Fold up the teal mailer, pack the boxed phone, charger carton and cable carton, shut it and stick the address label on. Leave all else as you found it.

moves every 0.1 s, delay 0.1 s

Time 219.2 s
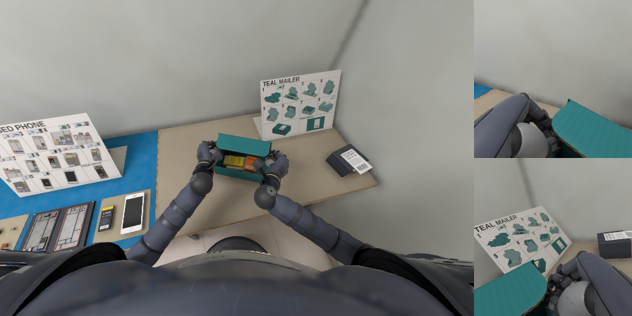C557 R533637338478555581590479539000t520542623i521559626m504553626r488554620l473550610e586626247 L481637349551556565567521429000t520457623i517440628m504447624r488448620l472451609e425631238 E501557

R496521497505497500500 L503520496505502498500e501500484
R498520497504497499500 L502520496505502498500t498480490m500506497
R500514499t498521490 L501515498
R503510500499497500500 L500510501
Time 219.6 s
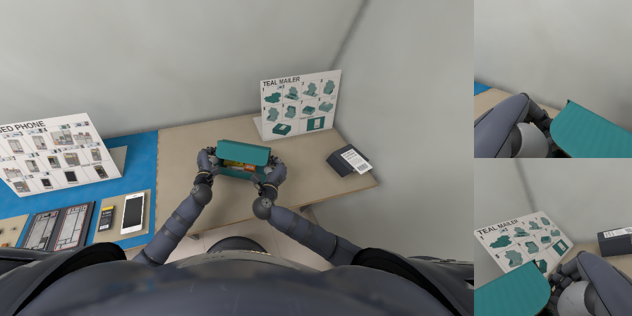C557 R532642336479547585589474537000t520542623i522559626m504552626r488554620l473550610e587627243 L480642346552548570567527431000t520457623i517440628m504447624r488448620l472451609e427631230 E501557

R503507501 L500507502499502500500
hold
Lt497479490i502524491
hold
L501501501500500500500
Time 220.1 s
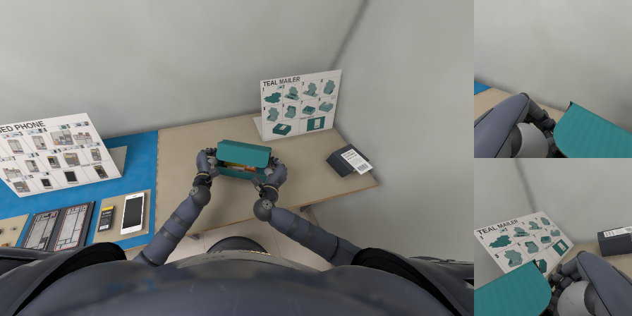C557 R533643335478546586589473537000t521541623i522559626m504552625r488554620l473550610e588626242 L479643346553547570567527431000t520457623i518442627m504448624r488448620l472451609e427631228 E501557

hold
Rt496522490i498480492
hold
L500500501500500500500t497477489m501503499
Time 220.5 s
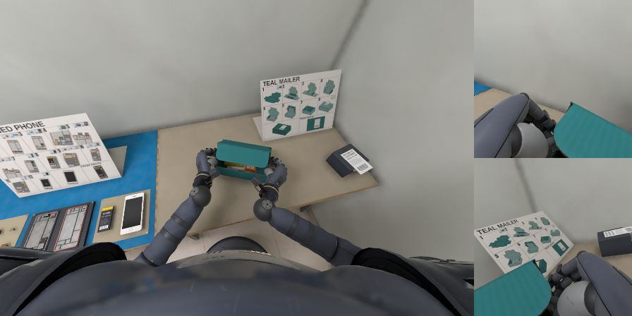C557 R533643335478547586589473537000t521541623i522559626m504552625r488554620l473550610e588626242 L479643346553547571568528432000t519458623i518442627m504449623r488448620l472451609e427631227 E501557

hold
hold
hold
Lt497478489i501522491
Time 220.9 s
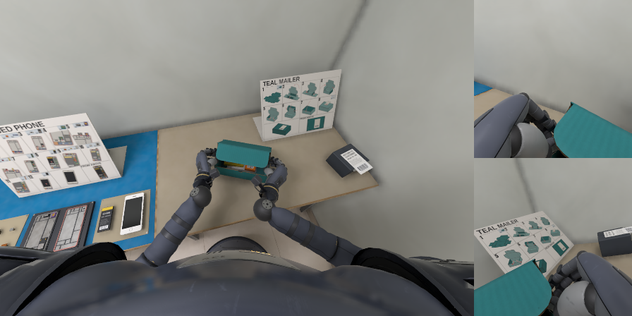C557 R533643335478547586589473537000t521541623i521558626m504552625r488554620l473550610e588626241 L479643346552546572568528432000t519458623i518443627m504448624r488448620l472451609e428631227 E501557

Rt494517493i499484494m500494497r500501501 Lt498489496i501511497m500502499
Rt494514494i499485494 Lt499500500i499500500m500499500
Rt493512495i500487495m500495498 Lt498501500i497499500m500497501r500498500l500498500
Rt494510496m501496498 Lt499502500i499497500m500496501r500496500l500496500
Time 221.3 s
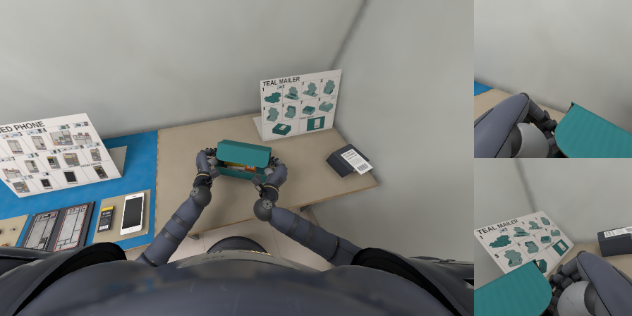C557 R533643335478547586589473537000t520541623i520558626m503551625r488555621l473550610e588626241 L479643346552546572568528432000t520461624i519442628m505449623r488448620l472451609e428631227 E501557

Rt494509496i500488496 Lt499503499i499495499m500495500r500495500l500495500
Rt493509497m501497499 Lt498509500i499488498m500490500r500491501l500488500
Rt493509497i499489497m500498499 Lt496516500i500482497m500486501r500489501l500484500
Rt493509497i499490497 Lt497512501i502489498m500488501r500488501
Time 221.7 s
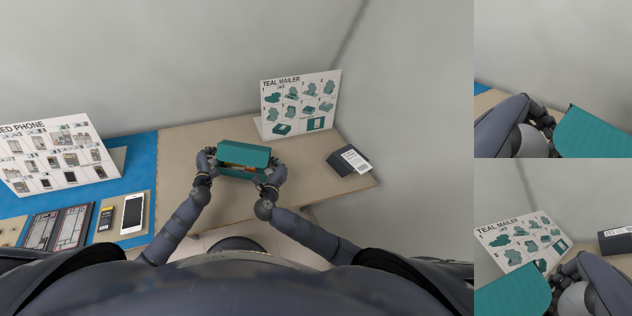C557 R533643335478547585589474538000t519539623i521558626m504551625r488555621l473550610e588626241 L479642346553546571568528432009t519464623i518438627m505443624r488442620l472444609e427631227 E501557

Rt494509497 L500501500t497506501i502497500m500493501l500489500
Li502503501
R500504500499501500500t495509497 Lt499500500i501503500
R499504500499505500500
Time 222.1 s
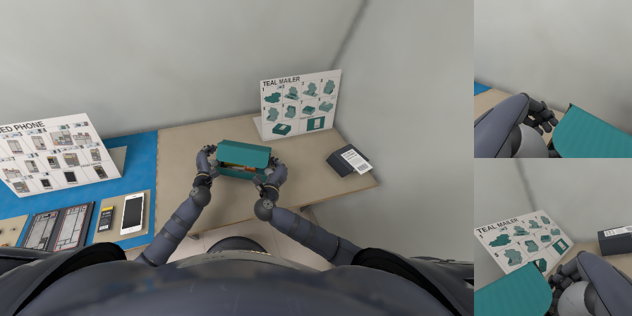C557 R533643335478547585589474538001t518538624i521558626m504551625r488555621l473550610e588626241 L479643346553546571567528432031t515476625i521429626m504431625r488430621l472428609e427631227 E501557

R498504501499507500500 L499502492498502500500m500499500
R498503501499508499500 L496504480497502500500
R499503500499506499500 L487502478495502502500
Rt498509497m500499500 L476496487491502506500t500502500i500499500m500498500r500498500l500499500
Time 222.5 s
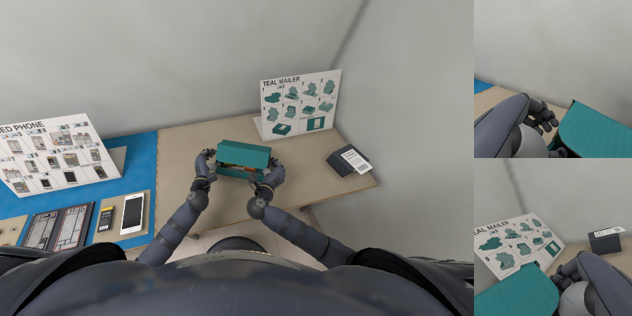C557 R533644335488547587593474527000t516539623i521558626m504551625r488555621l473550610e581629241 L477644340554549568566526429031t515476624i521430625m504430625r488430621l472428609e425630223 E501557

L471492495488504509500t500510500i500490500m500490500r500490500l500490500e449485518
R500503501499500500500 L473490499487506510500t500518500i500482500m500482500r500485501l500482499e447480527
L480486502489509509500t500521500i500479500m500480500r500482501l500481498
L490482503491513508500i500486500r500485500
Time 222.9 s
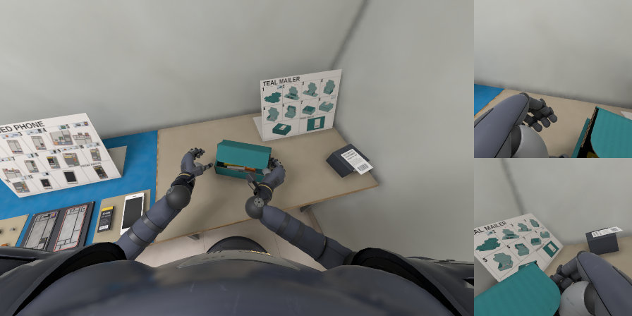C557 R533644334489547587593474526000t517539623i521557626m504551625r488555621l473550610e580629241 L466640337551567555558521421057t515489625i521417625m504417625r488418622l472413609e406623228 E501557

R500502501 L497481503493515507500l500495498
L501480504495516507500
Rt499509497 L503479504495517506500
L502478504495517506500
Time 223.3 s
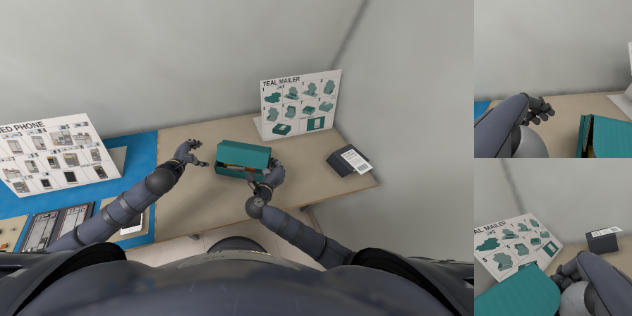C557 R533644335489548587593474526000t517539623i521557626m504551625r488555621l473550610e580629241 L465632338553577536536519408078t515500624i521407625m504407625r488406622l472406607e389612242 E501557

L502478504495518506500
L503478504495518506500
Rt500509497 L507480504495517506500
L512483504495517506500
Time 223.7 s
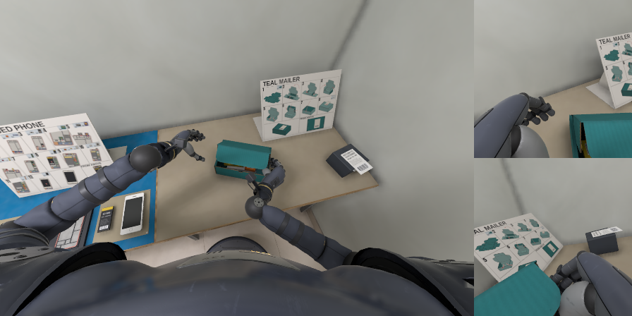C557 R533644335489548587593474526000t517539623i521557626m504551625r488555621l473550610e580629241 L466624338553583518512514402078t515500624i521407625m504407625r488406622l472405607e379599256 E501557

L524487503495517506500
L538493502495517506500
L548497501495517506500
L553499501495517506500e539506546
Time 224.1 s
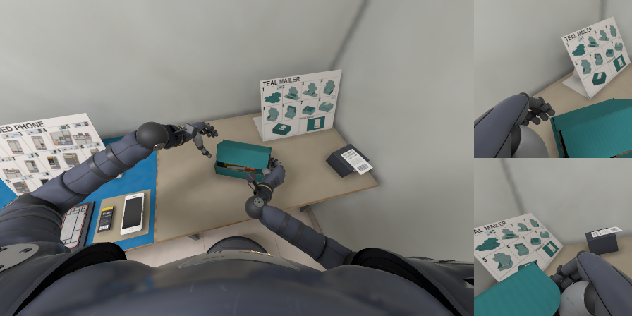C557 R533644335489548587593474526000t517540623i521557626m504551625r488555621l473550610e580629241 L476619339547588499485507401078t515500624i521407625m504407625r488406622l472405607e384595271 E501557

L556499501495517506500e543503546
L556500501495517506500e547501543
L556500500495516506500e550498539
Rt501509497 L555500500496516506500
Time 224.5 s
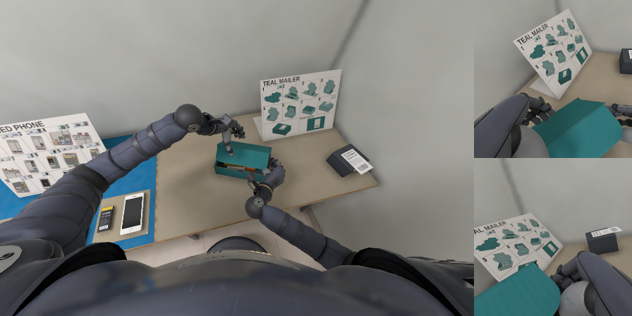C557 R533644335489548587593474526000t517540623i521557626m504551625r488555621l473550610e580629241 L499618338535592481459497409078t515500624i521407625m504407625r488406622l472405607e402597291 E501557

L541500500497512504500
L518500500
L502499500500501500500
hold
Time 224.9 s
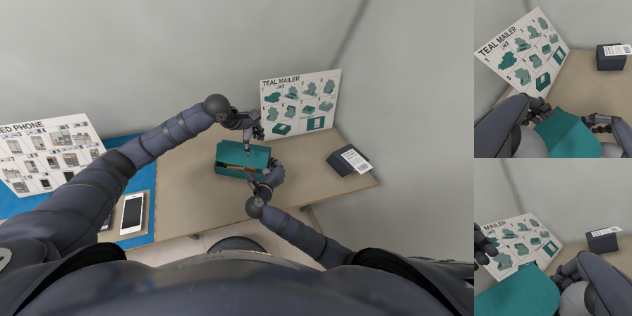C557 R532644334489548587593474526000t518539624i521557626m504551625r488555621l473550610e579629241 L516618338525592471445489417078t515500624i521407625m504407625r488406622l472405607e418595301 E501557

Lt500499500i500501500r500501500
R500502501 L500505500
L501512499502500499500m500501500l500501501
L500516499503500499500t500499500i500501500r500501500l501503501
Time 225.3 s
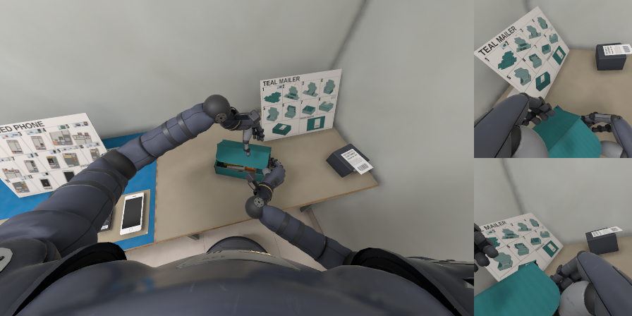C557 R533644335489548587593474526000t518540623i521557626m504551625r488555621l473550610e580629241 L516619338525592471444489418077t515499624i521407625m504407625r488407622l472405607e418595301 E501557

Ri499492497m501500500 L500517499503499500500l501502501
Rt500504499i500496499m501500500 L501517499502499500500t500496500i500502500m500501500r500501500
Rt500499500i501500500m499500500 L502517498502500499500t500499500i500501500r500501500
Rt500498500i500502500m499501500r500502500l500502500 L501513499502500499500
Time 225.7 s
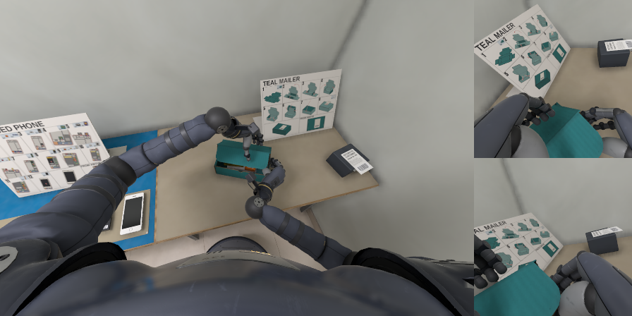C557 R533644335489548587593474526000t519539624i521558626m505551625r488555621l473550610e580629241 L516627337526593475445493417073t515497624i521409625m504408625r488408622l473407608e418599298 E501557

Rt500497500i500503500m499503500r500504500l500504500
R498501492t500496500i499504500m500505500r500505500l500505500
R496499479t499491500i500508499m500513500r500509500l500512500 L500500500
R503497474496497499500t498487500i500510499m500514499r500511501l500515500e514495485
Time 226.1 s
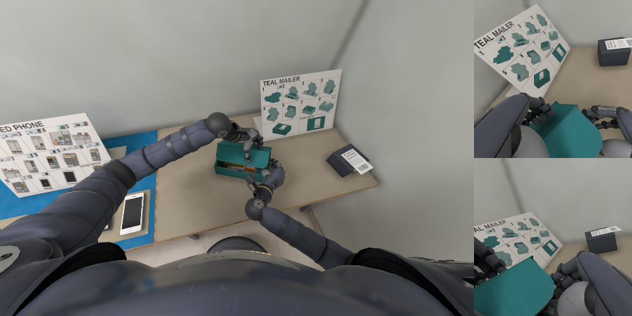C557 R532644332489548587593474526008t519536624i521562626m503555625r488560621l473554610e580629240 L517629337527593477445495417074t516498624i521409625m504409625r488408622l473407608e417600296 E501557

R515495478491493499500t497490501m500513500e530489488
R523494485487491499500i500504500l500508500e538484491
R526494491485490498500t498500500i500499500m501501500r499500500l500504500e540481495
R525495500484491497500t499493500i500506500m501507500r500508500l500511500e535481503 Lt499499500
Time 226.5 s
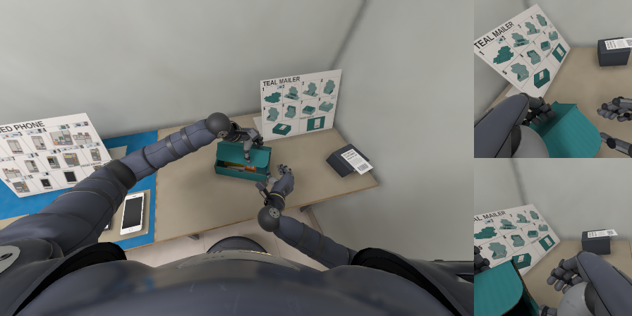C557 R538643323481561577589478540031t516524625i521570625m504570625r488570622l473569610e591625235 L516629337527594477445495417074t515498624i521409625m504409625r488408622l473407608e417601297 E501557

R521497510484492496500t499489500i500510500m500511500r500511500l500513499e527483512
R518498521484493496500e519486522
R516500529483493496500t500494500
R515501533482493496500
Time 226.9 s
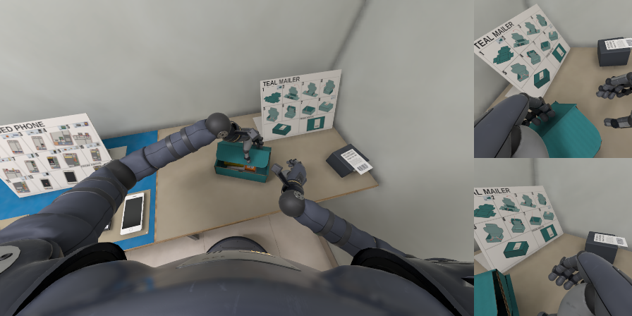C557 R548643328477579557582484555050t515515625i521579625m504580625r488580622l473582609e603618240 L517629337527594477445495417074t515498624i521409625m504409625r488408622l473407608e417601297 E501557

R515502534482494495500r500501500
R514502532484493495500
R511502530485492496500e502488533
R509501526488491496500
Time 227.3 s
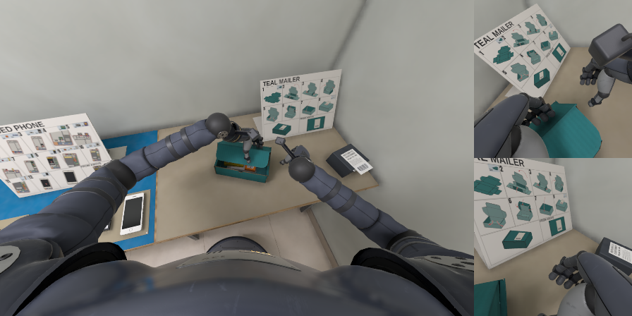C557 R553644340478591536576493565052t515513624i521580625m504580625r488581622l473582609e605614254 L516630337527594477445495417074t515498624i521409625m504409625r488408622l473407608e417601296 E501557

R505502521491488496500
R501503515495485497500
R498503511498483498500 Lt500499501
R497504509499482499500
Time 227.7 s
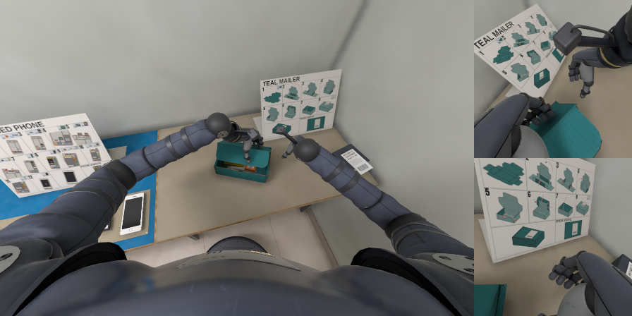C557 R555645350478596517560499580052t515513624i521580625m504580625r488581622l473582609e607609263 L517629337527593477445495417074t515498624i521409625m504409625r488408622l473407608e417600296 E501557

R496504508500481499500
R496503509500481499500
R496503509500481498500
R496503509500482498500
